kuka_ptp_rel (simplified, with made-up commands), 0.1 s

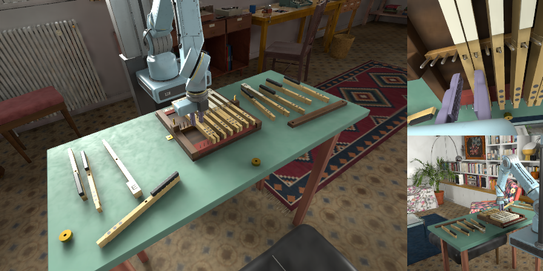R joints -1 41 -15 105 4 44 -34, 554 -82 62, -3 0 -100, 2 100 0, 19. Torso joints 520. Base. Camera 1089 -361 479, -68 37 -63, 53 85 -8

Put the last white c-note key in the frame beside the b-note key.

PTP_REL {A1 -0.41, A2 -0.99, A3 -0.31, A4 -0.06, A5 -0.71, A6 1.21, A7 0.12}
GRIP(26.4)
